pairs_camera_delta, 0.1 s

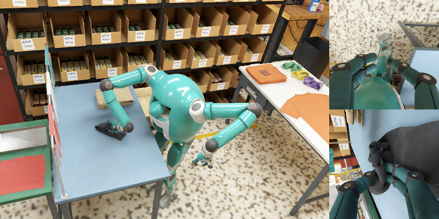R -400 122 1995, -70 2 71, 36 88 32, 2, tips 0 -14 146, 12 5 146, -12 6 147. L 211 325 1683, -17 56 81, -95 13 -29, 27, tips 0 23 146, 12 -21 147, -12 -21 147. Base. Camera 2279, 10 -75 -65

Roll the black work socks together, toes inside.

R: position x=+1 y=+0 z=+4 rotation rx=+0.1 ry=-1.1 rz=-0.3 grip=-2 thumb thumb_x=+0 thumb_y=+29 thumb_z=-16 index index_x=+0 index_y=-21 index_z=-12 middle middle_x=+0 middle_y=-22 middle_z=-12 | L: position x=+0 y=+0 z=+0 rotation rx=-0.1 ry=+0.1 rz=+0.1 index index_x=+0 index_y=+0 index_z=+0 middle middle_x=+0 middle_y=+0 middle_z=+0
